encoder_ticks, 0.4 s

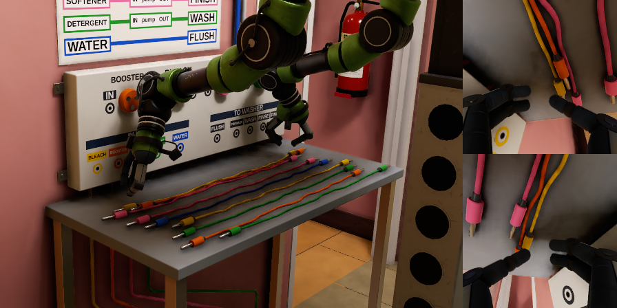R joints -4 11 61 -31 -94 -20, 508 -282 35, 28 -21 -94, 81 57 12, 26, tips 0 -22 130, 12 21 131, -12 21 131. L joints 0 11 60 -31 -93 -22, 510 306 35, 28 20 -94, -82 56 -12, 25, tips 0 22 130, 12 -21 131, -12 -21 131. Torso joints 816. Base. Camera -532 1157 530, 63 -72 -29, -75 -66 4
2008,2173,2739,1700,977,1824,26,0,-22,130,12,21,131,-12,21,131,2048,2177,2734,1695,994,1801,25,0,22,130,12,-21,131,-12,-21,131,816,0,0,2048

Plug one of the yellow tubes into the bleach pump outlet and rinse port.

2020,2184,2725,1752,930,1925,26,0,-22,130,12,21,130,-12,21,130,2061,2179,2732,1756,924,1930,26,0,22,130,12,-21,131,-12,-21,131,816,0,0,2048
